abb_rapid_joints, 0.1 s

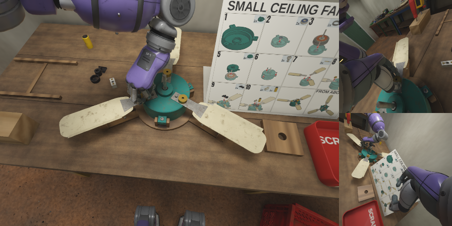R joints 96 104 -45 106 123 -80 -33, 364 -415 323, 0 -1 -100, 74 67 0, 16, tips 17 25 106, 17 69 108, 6 44 74, -10 40 66. L joints 121 21 -108 90 114 -103 -144, 419 101 94, 0 1 -100, 85 -53 0, 18, tips 16 -31 124, 24 -63 125, 6 -64 125, -10 -42 57. Torso joints 408. Base. Head 6 61. Camera 159 7 469, 48 5 -88, 10 -100 0
T_ROB_R: MoveAbsJ [96.1,103.6,-44.8,106.4,122.5,-80.1,-33.2], vmax, fine, tool0;
T_ROB_R: g_MoveTo 15.8;
T_ROB_R: Set_thumb [16.7,25.3,106.2];
T_ROB_R: Set_index [17.3,68.7,107.9];
T_ROB_R: Set_middle [6.3,43.5,74.1];
T_ROB_R: Set_ring [-9.9,40.5,66.0];
T_ROB_L: MoveAbsJ [120.5,20.8,-108.2,90.2,113.7,-103.1,-143.9], vmax, fine, tool0;
T_ROB_L: g_MoveTo 18.0;
T_ROB_L: Set_thumb [15.8,-30.8,124.0];
T_ROB_L: Set_index [23.6,-63.2,125.5];
T_ROB_L: Set_middle [6.4,-64.3,124.9];
T_ROB_L: Set_ring [-10.3,-42.1,56.5];
Set_torso [407.5];
Set_base [0.0,0.0,0.0];
Set_head [5.6,61.3];

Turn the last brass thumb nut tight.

T_ROB_R: g_MoveTo 16.1;
T_ROB_R: Set_thumb [16.6,25.3,106.1];
T_ROB_R: Set_index [17.3,68.6,107.9];
T_ROB_R: Set_middle [6.3,43.1,73.6];
T_ROB_R: Set_ring [-9.9,40.5,66.1];
T_ROB_L: MoveAbsJ [120.5,21.4,-107.9,90.5,114.0,-102.6,-143.3], vmax, fine, tool0;
T_ROB_L: g_MoveTo 4.2;
T_ROB_L: Set_thumb [15.8,-34.8,123.0];
T_ROB_L: Set_index [23.6,-61.2,124.5];
T_ROB_L: Set_middle [6.4,-62.3,123.9];
T_ROB_L: Set_ring [-9.3,-42.1,56.5];
Set_base [-0.2,0.0,0.0];
